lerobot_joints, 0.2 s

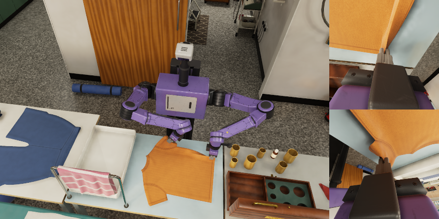R joints 109 13 76 114 -27 -120 70, 319 -45 885, -10 -40 -91, 92 -38 7, 4. L joints 125 66 49 133 -60 -89 -6, 374 233 838, 0 0 -100, -100 6 0, 4. Torso joints 656. Base. Camera 1273 44 2215, -67 -9 -73, -14 99 1
{"right_j1.pos": 109.2, "right_j2.pos": 13.4, "right_j3.pos": 75.7, "right_j4.pos": 113.6, "right_j5.pos": -26.9, "right_j6.pos": -120.3, "right_j7.pos": 69.6, "right_grip.pos": 4, "left_j1.pos": 124.9, "left_j2.pos": 66.4, "left_j3.pos": 48.8, "left_j4.pos": 133.3, "left_j5.pos": -60.0, "left_j6.pos": -89.0, "left_j7.pos": -5.9, "left_grip.pos": 4, "t1.pos": 655.5, "forward.pos": 0.0, "left.pos": 0.0, "turn_left.pos": 0.0}

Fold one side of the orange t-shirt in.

{"right_j1.pos": 110.6, "right_j2.pos": 10.2, "right_j3.pos": 74.6, "right_j4.pos": 107.6, "right_j5.pos": -21.6, "right_j6.pos": -128.0, "right_j7.pos": 63.0, "right_grip.pos": 4, "left_j1.pos": 125.1, "left_j2.pos": 65.5, "left_j3.pos": 49.5, "left_j4.pos": 131.4, "left_j5.pos": -58.3, "left_j6.pos": -89.0, "left_j7.pos": -7.3, "left_grip.pos": 4, "t1.pos": 656.2, "forward.pos": 0.1, "left.pos": 0.0, "turn_left.pos": 0.0}
